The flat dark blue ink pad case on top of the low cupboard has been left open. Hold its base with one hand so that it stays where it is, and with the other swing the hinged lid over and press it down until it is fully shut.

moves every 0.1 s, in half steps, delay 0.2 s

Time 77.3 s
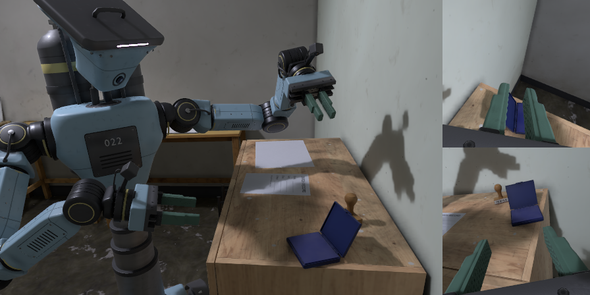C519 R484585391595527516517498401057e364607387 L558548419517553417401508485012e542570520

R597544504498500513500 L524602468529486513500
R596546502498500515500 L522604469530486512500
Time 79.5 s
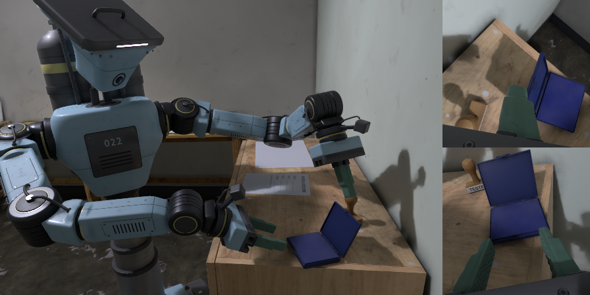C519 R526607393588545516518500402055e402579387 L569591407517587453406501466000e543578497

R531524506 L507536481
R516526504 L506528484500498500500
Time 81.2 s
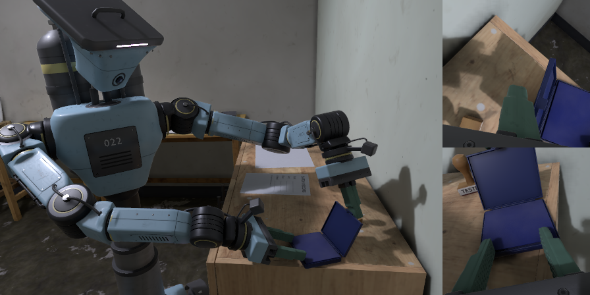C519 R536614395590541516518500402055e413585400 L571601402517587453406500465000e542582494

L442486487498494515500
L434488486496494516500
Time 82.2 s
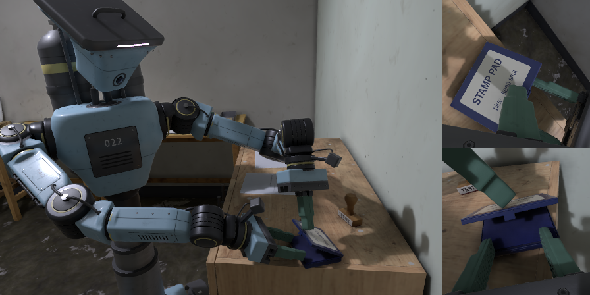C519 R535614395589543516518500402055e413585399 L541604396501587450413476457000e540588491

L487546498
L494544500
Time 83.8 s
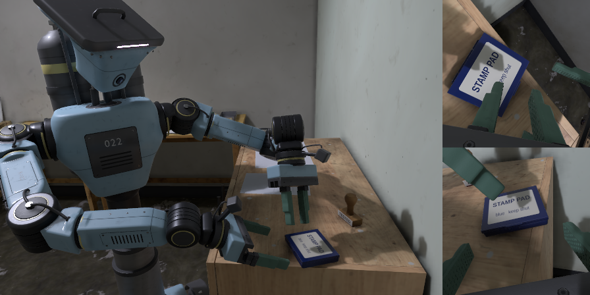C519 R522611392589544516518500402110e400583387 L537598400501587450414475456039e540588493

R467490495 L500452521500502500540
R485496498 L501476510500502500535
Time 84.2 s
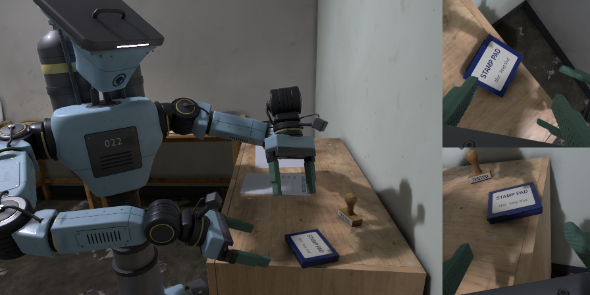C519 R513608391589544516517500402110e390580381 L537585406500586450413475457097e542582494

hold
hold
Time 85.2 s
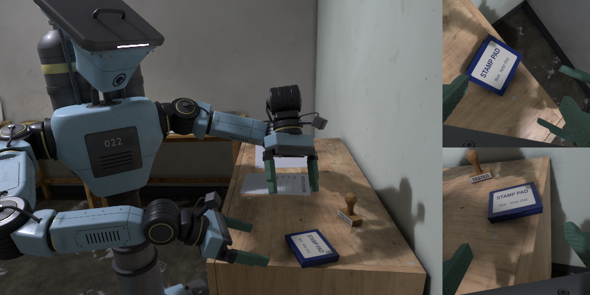C519 R513608391589544516518500402110e390580380 L536585407500586450413475457110e542581494

hold
hold
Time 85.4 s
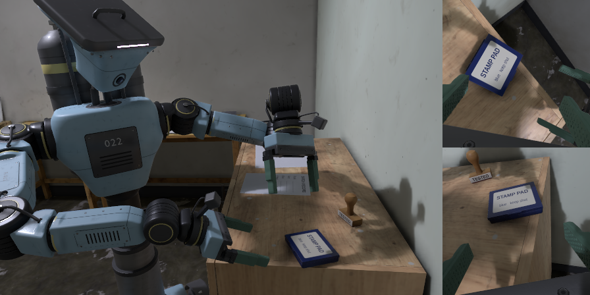C519 R513608391589544516518500402110e390580380 L536585407500586450413475457110e542581494

hold
hold
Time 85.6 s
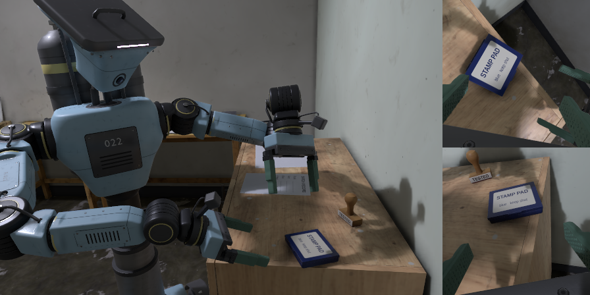C519 R513608391589544516518500402110e390580380 L536585407500586450413475457110e542581494

hold
hold
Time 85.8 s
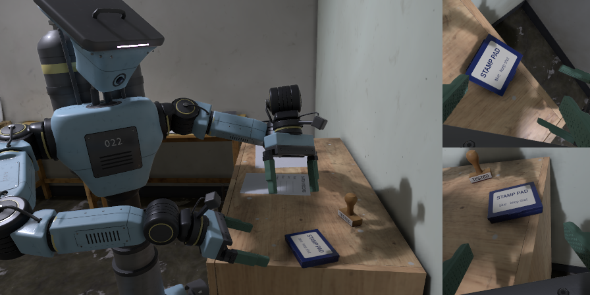C519 R513608391589544516518500402110e390580380 L536585407500586450413475457110e542581494

done
